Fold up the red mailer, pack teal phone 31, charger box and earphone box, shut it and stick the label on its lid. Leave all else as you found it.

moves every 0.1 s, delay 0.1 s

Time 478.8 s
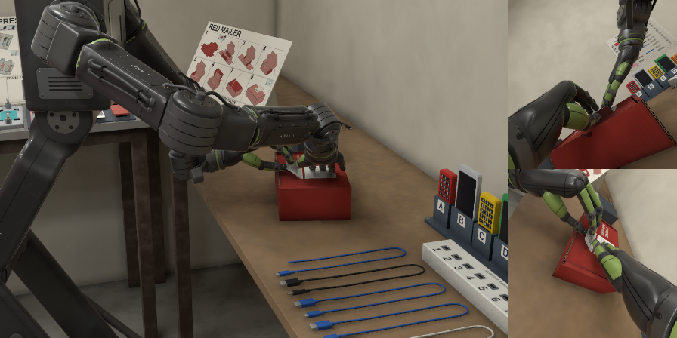C520 R533654621502600503515497599030t555604574i527644597m505654601r483643600l460623585e475592548 L519645645588547500453588500003t515462625i521444625m504444625r487444622l472442609e457629720

Rr500501497 L501497501t500504499i500496500m500497500r500496500l500497500
Rm499494507r500501497 L501497501t500505499m500497500r500497500l500497500
Rr500500497 L500497501t500505499i500497500m500497500r500497500l500497500
Rm499493507r500501496 L499497501t500505500i500497500m500497500r500497500l500497500
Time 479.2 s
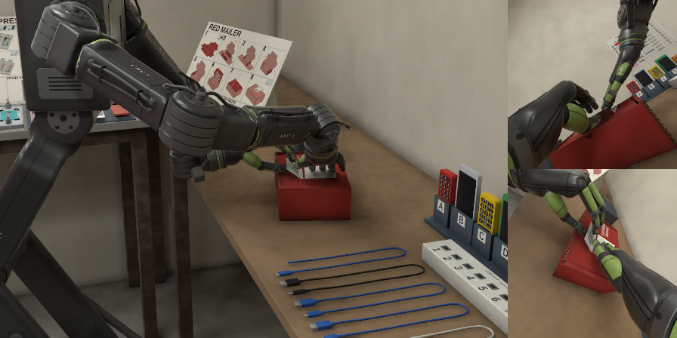C520 R533654621502600503515497599031t555604574i527644597m505655600r483644599l460623585e475592548 L519644645588547500453588500012t515467624i521440625m504440625r487440622l472438609e458629720

Rm499494507r500501496 L498497501
Rm499493508r500500499 L496498501
Rm499492509r500501501 L494499501t500499500
Rm499491509r500501501 L493500501t500497500
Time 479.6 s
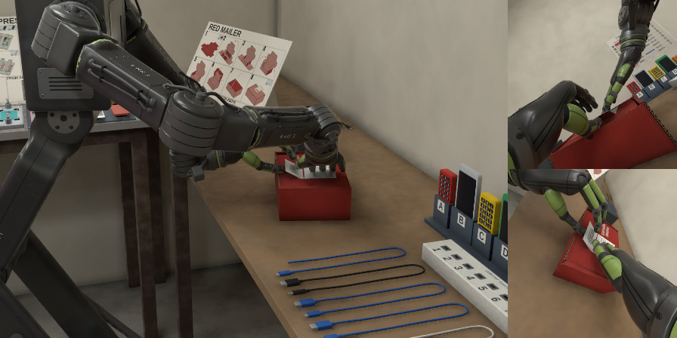C520 R532655621501600503515497599031t555604574i527644597m505656600r482645595l460623585e475592548 L519643645588547500453588500019t515472624i521438625m504438625r487437622l472435609e458629720

Rm499491510r500500502 L494500501t500497500
Rm499491509 L496499501
Rm499491510
Rm499490510r500500499
